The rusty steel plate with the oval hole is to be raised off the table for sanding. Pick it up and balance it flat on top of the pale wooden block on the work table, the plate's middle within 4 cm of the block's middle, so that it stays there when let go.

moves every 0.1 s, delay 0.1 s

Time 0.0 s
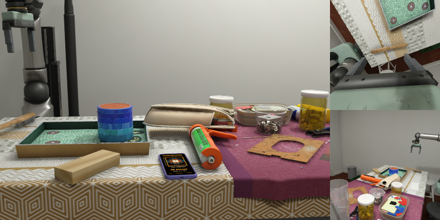C511 R376509553505600499477500403110e351464640

hold
B500502500
B500506500
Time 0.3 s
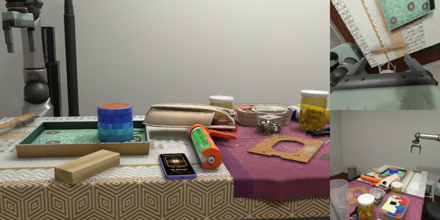C511 R376509553505600499477500403110e351464640

B500513500
B500519500
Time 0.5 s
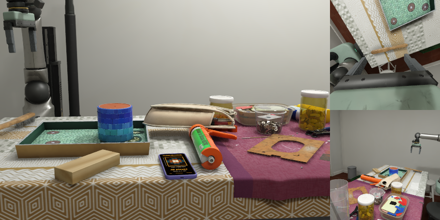C511 R379509553506600499477500403110e354464641

B500526500
B500532501
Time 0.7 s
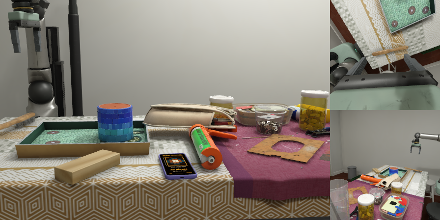C511 R384509554506600499477500403110e359464641

B500537501
B500542500
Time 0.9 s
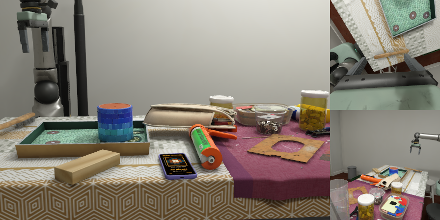C511 R392509555505600499477500403110e367464642

B500547500
B500553501
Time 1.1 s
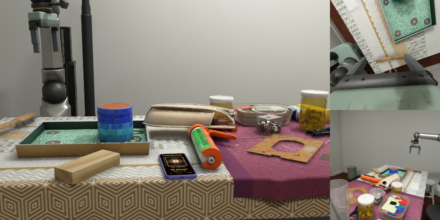C511 R400509555505600499477500403110e372464642

B500557501
B500560500
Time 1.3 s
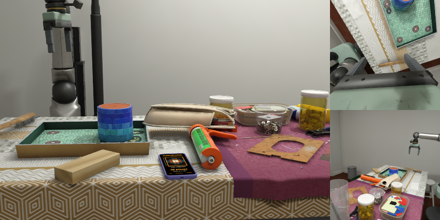C511 R412509556505600499477500403110e384464643

B500563500
B500566501
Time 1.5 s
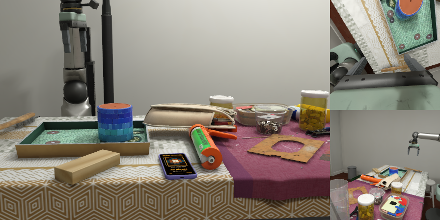C511 R429509558505600499477500403110e404464645

B500569501
B500571501
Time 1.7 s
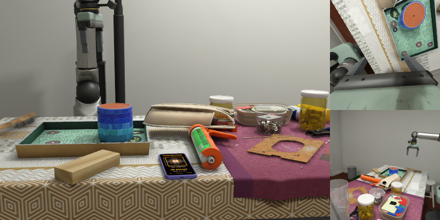C511 R444509559505600499478500403110e419464646

B500572501
B500572500
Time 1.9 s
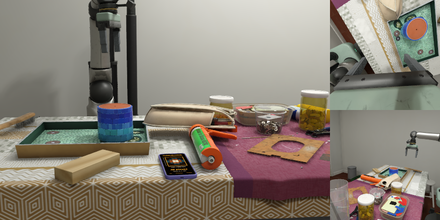C511 R460509560505600499478500402110e435464647

B501572500
B501571501
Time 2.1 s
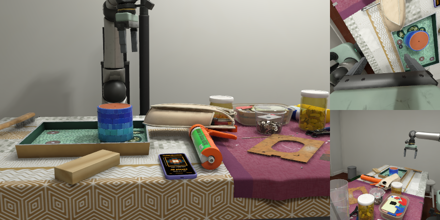C511 R476509562505600499478500403110e451464649

B500570501
B500569501
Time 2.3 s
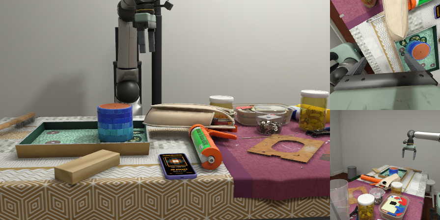C511 R492509563505600499478500402110e466464650

B500567501
B501564500
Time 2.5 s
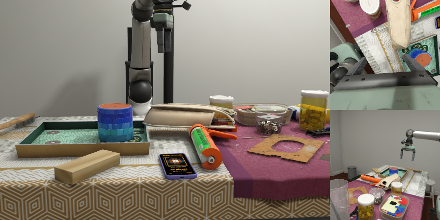C511 R507509565505600499478500402110e481464651

B501561500
B500557501
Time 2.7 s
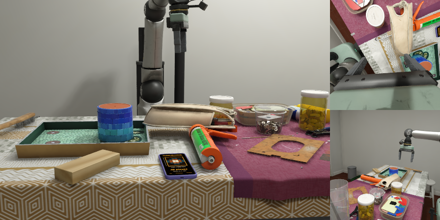C511 R521509565505600499478501402110e495464652

B500552501
B500548500
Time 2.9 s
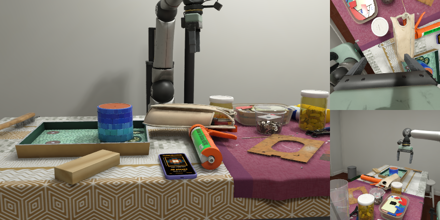C511 R533509567505600499478500402110e507464654

B501543500
B501538501
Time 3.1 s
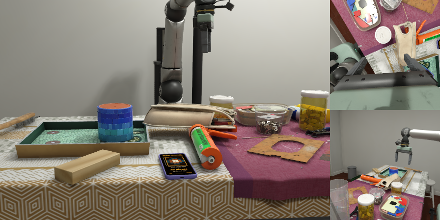C511 R542509567505600499478500402110e516464654

B500532501
B500526500
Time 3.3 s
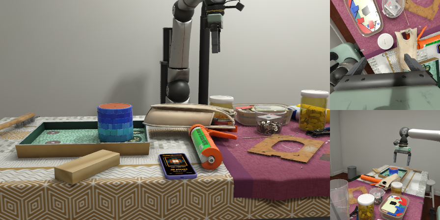C511 R550509568505600499478500402110e524464655

B500520500
B500514500
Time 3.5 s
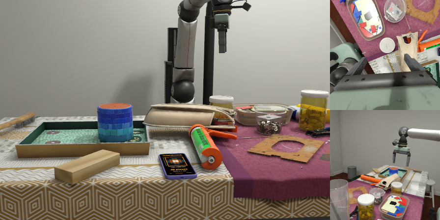C511 R554509569505600499478500402110e528464655

B500508500
hold
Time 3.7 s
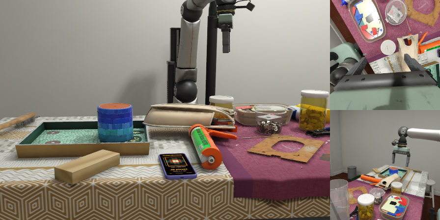C511 R556509569505600499478500402110e530464656

hold
hold
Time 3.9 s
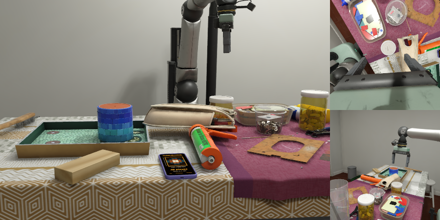C511 R556509569505600499478500402110e530464656

hold
R505505492500500498472
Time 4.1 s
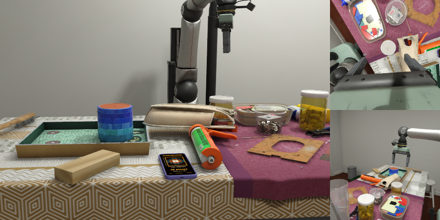C511 R556509569505600499478500402110e530464656

R510510483499500496500
R514515474499499493500
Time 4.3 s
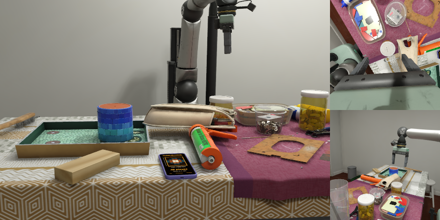C511 R558511565508600499478501402082e531465653

R518518469498499491500
R522522462498499489500
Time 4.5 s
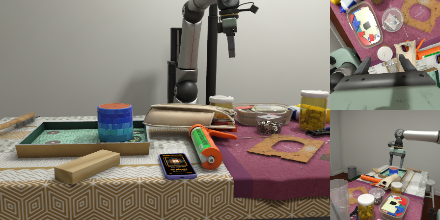C511 R562515558515599498479501402082e532466647

R524522460497499486500
R524523458497499485500
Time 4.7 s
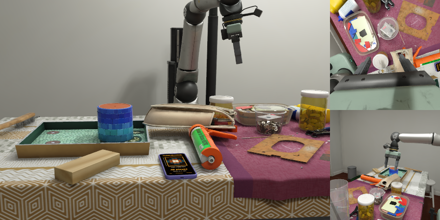C511 R566519552522598497480501402082e533468643

R525523458496499484500
R526523457496499484500
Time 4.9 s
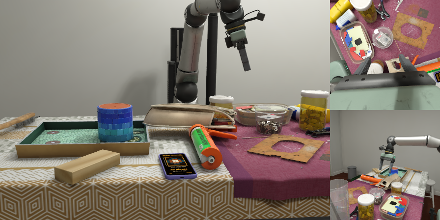C511 R573525540536593494481501402082e533472632

R525522458496499484500
R525523458497499484500
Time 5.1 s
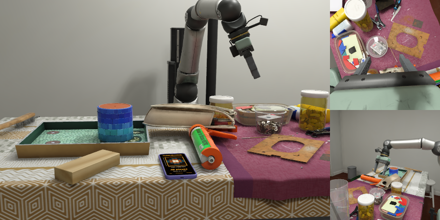C511 R578530531546588492482501402082e533476624

R525523458497499484500
R524525459496499485500
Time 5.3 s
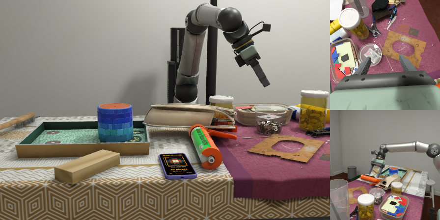C511 R584535522556582491483501401082e533482615

R523527461497499486500
R521531463498499489500
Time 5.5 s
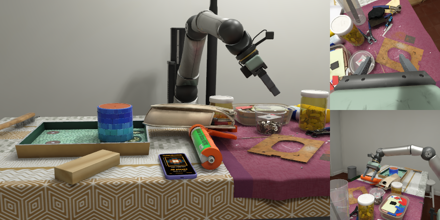C511 R589541513565576490484501401082e533489607

R519534466498499492500
R515536473498500495500
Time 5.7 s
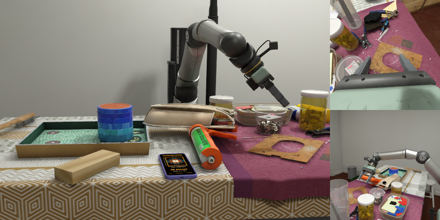C511 R593549505569572490485501401082e533497599

R511536480
R507532487
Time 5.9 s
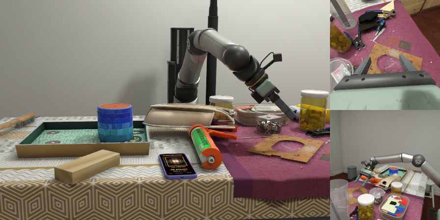C511 R595557501570570489485500401082e534503595

R504528492
R502522497
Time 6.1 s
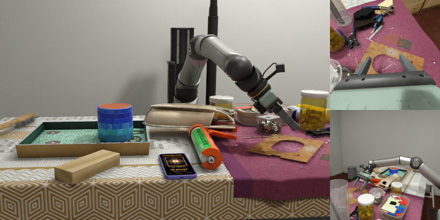C511 R596563499570570489485500401082e535507592

R501518499
R500509500
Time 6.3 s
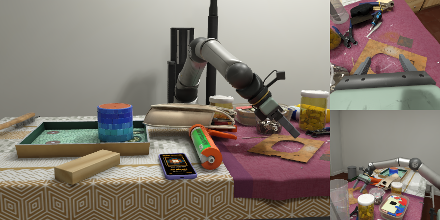C511 R596566499570570489485500401082e535507592

hold
hold
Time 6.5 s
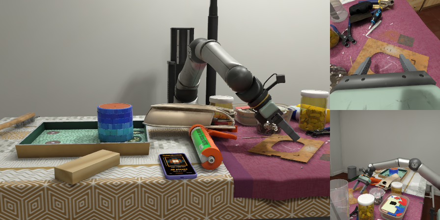C511 R596568499570570489485500401082e535508591

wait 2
R500502499
R499505499
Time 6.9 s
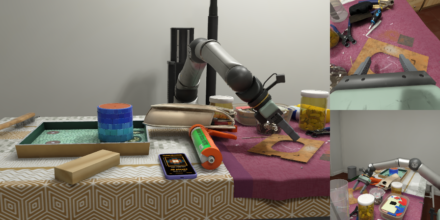C511 R596568499570570489485500401082e535508591

R498506499
R498505499
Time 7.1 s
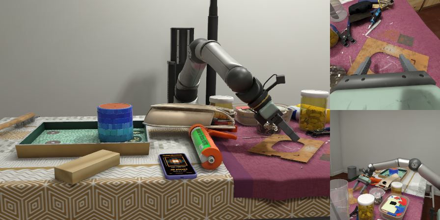C511 R596569498570570489485500401082e535509591

R499506499
R499506499500499500500
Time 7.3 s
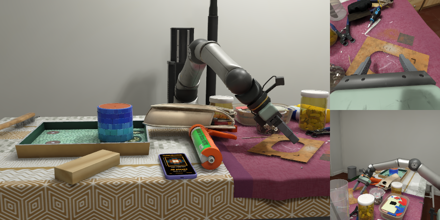C511 R596570498570570489485500401082e535509591

R498505499
R498505499
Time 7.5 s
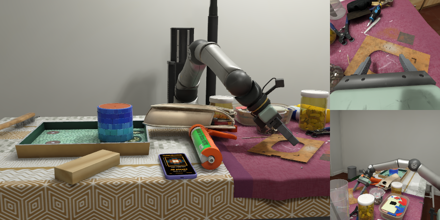C511 R595571498571570490486500401082e534510590

R498505499
R498506499
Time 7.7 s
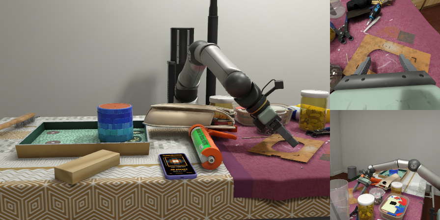C511 R595572498571570490486500401082e534510590

R499505500
R500506500
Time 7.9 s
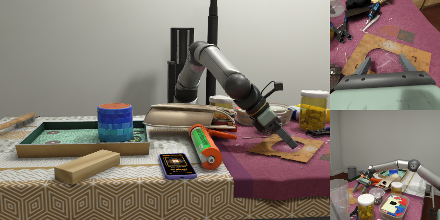C511 R595574498571570489485500401082e534511590

R500506500
R500506500
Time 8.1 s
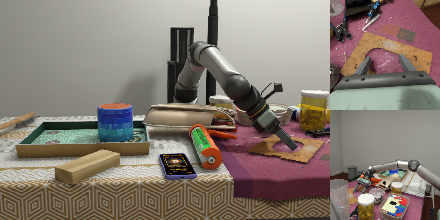C511 R595575498571570490486500401082e534512589

R500506500
R500500500
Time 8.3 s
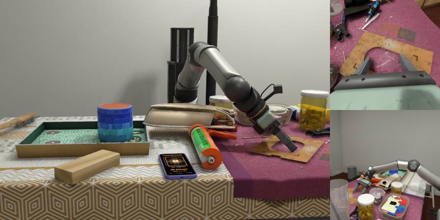C511 R595575498571570489485500401082e534512589

hold
hold
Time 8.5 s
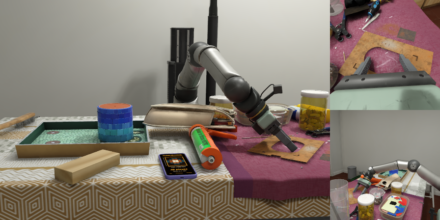C511 R595575498571570490485500401082e534512589

hold
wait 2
R500502500500500500528
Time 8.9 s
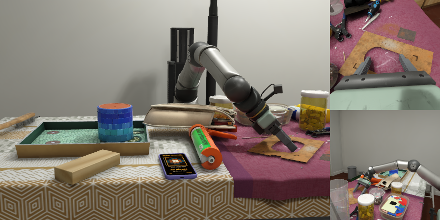C511 R595575498571570490486500401082e534512589

R500503500
hold
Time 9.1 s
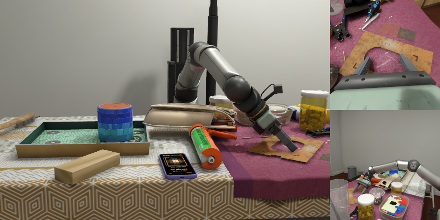C511 R594575497571570489485500401104e534512589

R501503501
R501499499
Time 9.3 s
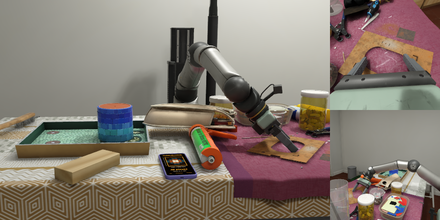C511 R594575497571570489485500401105e534512589

R501495496
R502488491
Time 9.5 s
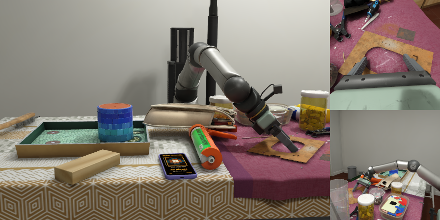C511 R595575497570570490485500401106e534513589

R501482487
R499476486500502500500
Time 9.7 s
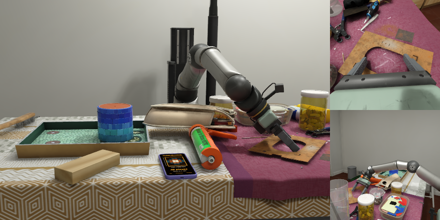C511 R595572494570570490486500401106e535516587

R496470485500505500500
R491468484499511499500
